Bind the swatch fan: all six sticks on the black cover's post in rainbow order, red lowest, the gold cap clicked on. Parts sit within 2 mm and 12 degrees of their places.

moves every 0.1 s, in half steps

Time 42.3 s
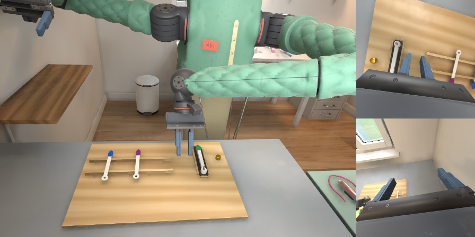C533 R404530388504543410401490490110e364526556 L509615379505589454400501491024e622533366

Re497506490 L400496485e399512495
L404494486e404512500
L402498486e402516504
Re497500490 L400494485e402512506
L400496487498502502500
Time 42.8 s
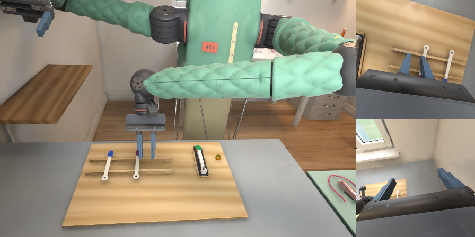C533 R404530388504544410401490490110e363528555 L480615374505589454400501491024e596536367

L404496486
L411502488
L421500487
L439502491
L461508495
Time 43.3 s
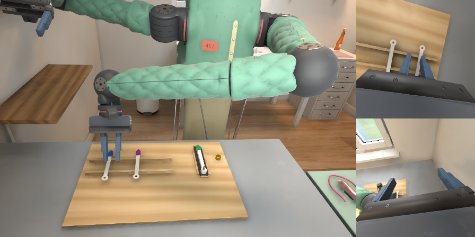C533 R404530388504543410401490490110e363527555 L457616371504588454400501491024e576539370

L480510498
L492510499
L498506500
hold
hold
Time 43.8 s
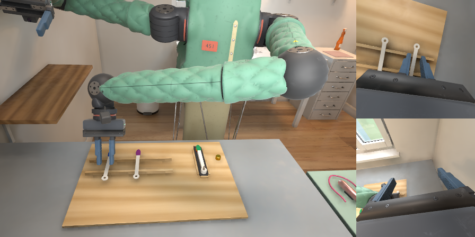C533 R404530388504543410401490490110e363527555 L454618370504588453400500492024e573541371

hold
L502506502
L502514504500498500500
L502516504
L502512502
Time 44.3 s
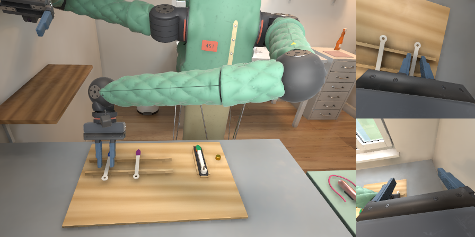C533 R404530388504543410401490490110e363527555 L454622370504588454400500491024e572543371

L502508500
L502504502
L502502502
hold
hold
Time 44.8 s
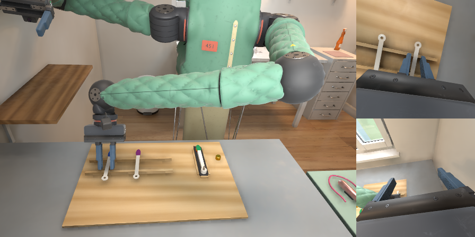C533 R404530388504543410401490490110e363527555 L454623370504588453400500491024e572544371

L502496502498500500476
Le490496503
L502496502500500500500
hold
L502494502
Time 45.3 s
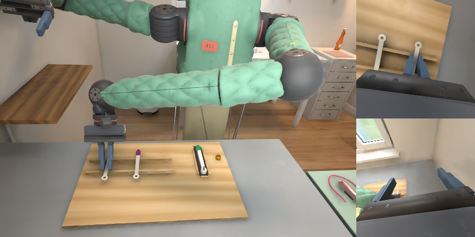C533 R404530388504543410401490490110e363527555 L454623370504588453400500491010e572543372

L502484502
L506472501
L525460506
L549458510
L577472513
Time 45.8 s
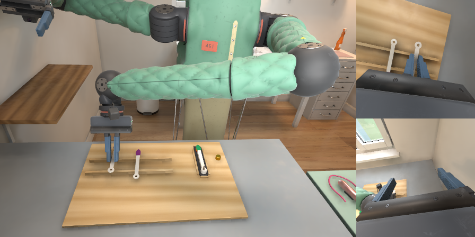C533 R404530388504543410401490490110e363527555 L461615371504588453400500491010e577538370

L598486516
L604496517
L606498519e579494489
L606498519e586492491
Re497502492 L608498519e586494495
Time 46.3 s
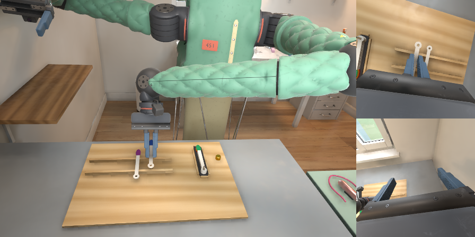C533 R404530388504543410401490490110e364526556 L489614376504588453400499491010e602535366

L606500519e584498499
L604500519e588498500
L608498517e593492504
L602498517
L586502517
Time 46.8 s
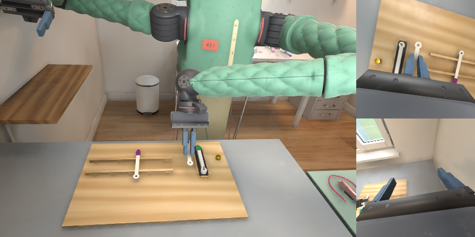C533 R405530388504543410401490490110e364526556 L518615380504588453400500491010e628533367

L567502512
L545506508
L527508506
L512508503
L506508501e496504500
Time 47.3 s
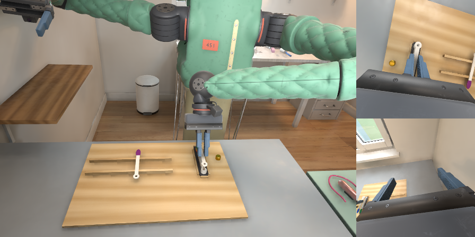C533 R404530388504543410401490490110e364526556 L526617382504588453400500491010e639534369

Le498500498
hold
hold
hold
hold
hold
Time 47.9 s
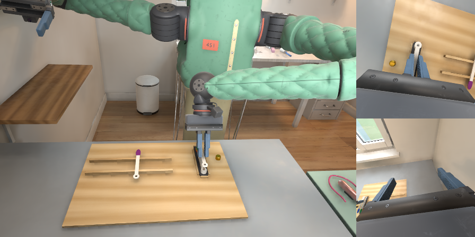C533 R404530388504543410401490490110e364526556 L527618382504588453400500491010e639534369

hold
L500498500
hold
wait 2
L502498504
L502500504
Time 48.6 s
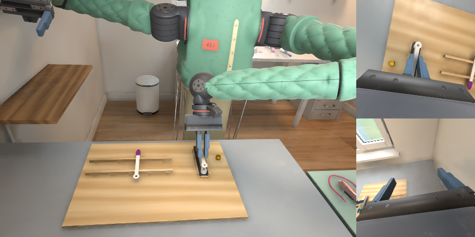C533 R404530388504543410401490490110e364526556 L526618381504588453400500491010e638534368

L502504504
L502506502
L502506502
L502504502
L502504502
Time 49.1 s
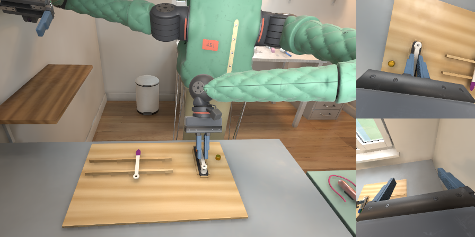C533 R404530388504543410401490490110e364526556 L526620382504588453400500491010e638535368

L502504502
L500504502
L500504502
L502504502
L502504502
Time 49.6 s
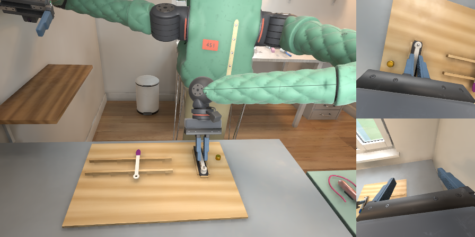C533 R404530388504543410401490490110e364526556 L526622382505588453400500491010e638537368

hold
hold
hold
L502498502500500500514
hold
hold
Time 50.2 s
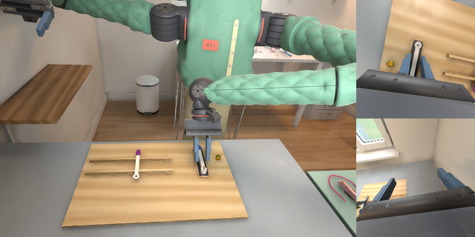C533 R404530388504543410401490490110e364526556 L526622382505588453400500491024e638537368

hold
L502490502
L502478502
L490468501e484482499
L468464497e463482495
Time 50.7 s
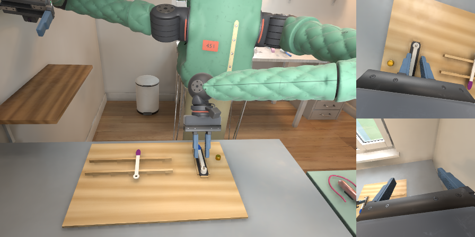C533 R404530388504543410401490490110e364527556 L524618381504588453400500491024e637535368

L441470491e439490491
L418482485e415498489
L404496484e407508488
L400496483e399512493
L402496482e401512497
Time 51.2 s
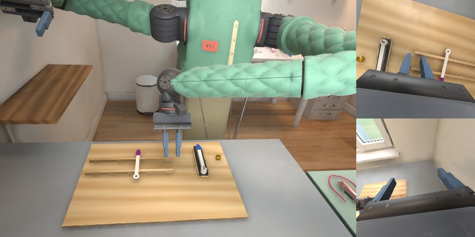C533 R404531388504544410401490490110e363527555 L500615377505588453400501491024e616534366

L404498484e404514500
L408498486e406514504
Re497502492 L421500487e422516503
L437502489e436514506
L461506493
